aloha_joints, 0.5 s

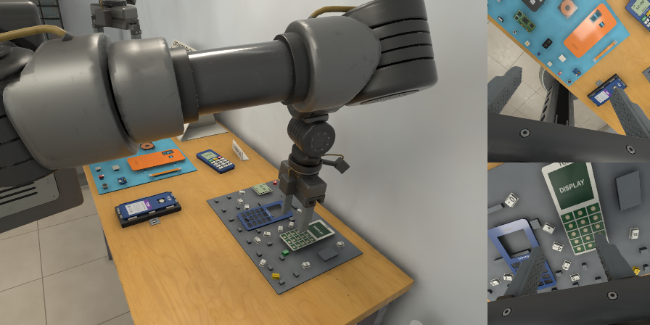R joints 102 29 -126 98 -58 7 -6, 531 -258 909, -1 1 -100, -28 -96 -1, 62. L joints 142 40 -117 134 -70 35 -157, 381 263 1172, 0 0 -100, 39 -92 0, 110. Torso joints 773. Base. Camera 48 -606 1384, 58 64 -51, 76 -65 5
[2.486, 0.699, -2.034, 2.335, -1.217, 0.602, -2.736, 1.00, 1.776, 0.511, -2.200, 1.713, -1.020, 0.124, -0.108, 0.56, 0.773, 0.000, 0.000, 0.000]

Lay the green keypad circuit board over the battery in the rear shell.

[2.495, 0.700, -2.032, 2.331, -1.222, 0.614, -2.741, 1.00, 1.727, 0.543, -2.193, 1.597, -1.023, 0.129, -0.339, 0.56, 0.770, 0.000, 0.000, 0.000]
